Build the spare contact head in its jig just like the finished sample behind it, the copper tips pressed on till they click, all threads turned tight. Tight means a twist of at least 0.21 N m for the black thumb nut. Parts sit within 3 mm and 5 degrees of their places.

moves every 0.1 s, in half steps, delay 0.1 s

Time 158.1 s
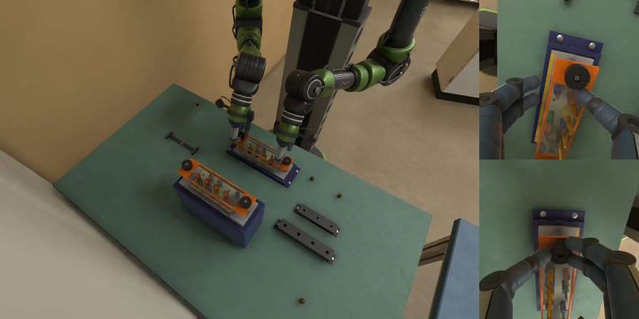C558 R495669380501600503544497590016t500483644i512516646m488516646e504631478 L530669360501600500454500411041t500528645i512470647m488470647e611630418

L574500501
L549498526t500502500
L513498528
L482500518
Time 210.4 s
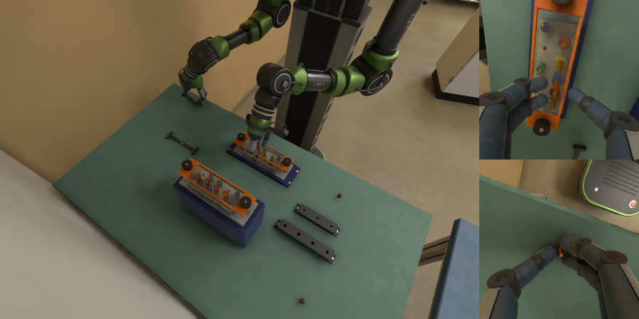C558 R449686437500600500599500483004t500488646i512509647m488510646e527625495 L510665366500600503449503414023t500519646i512478647m488480647e596631410

R502496500 L562452471498486500500
R504474498500498500500i500498499 L592476456498480500500
R513448489500492500500i500497499 L608498450498476500500
R534430466498480500500t500503499 L617516445498474500500
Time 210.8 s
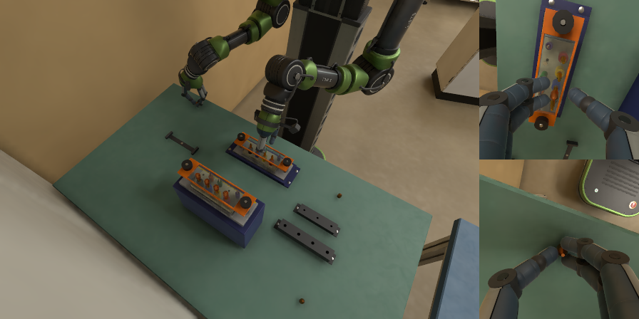C558 R449684436500600501599500484002t500490645i512510646m488509647e527625495 L520658360500600502457502410021t500520646i512481646m488482647e601631413

R555426440498468500500 L619526445498474500500
R574434420500460498500 L617530445498474500500
R585444407500454496500t500504499 L617532445498472498500
R590452400500452496500m500496498 L617534443498472498500
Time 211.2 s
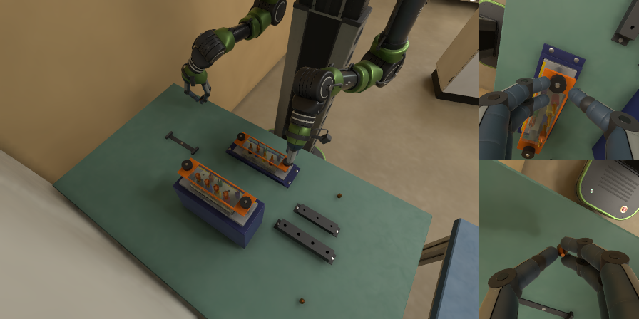C558 R456673428500600500600500498002t500490645i512510646m488509647e522625499 L537661352499600502469502405021t500520646i512481646m488482647e607630419

R593458396500450496500t500505498i500496498m500495498 L617534443498474498500
R595460396500450496500 L617536443496474498500
R595462394500450496500 L615538445496474498500
R595462394501450494500 L613546447496474498500
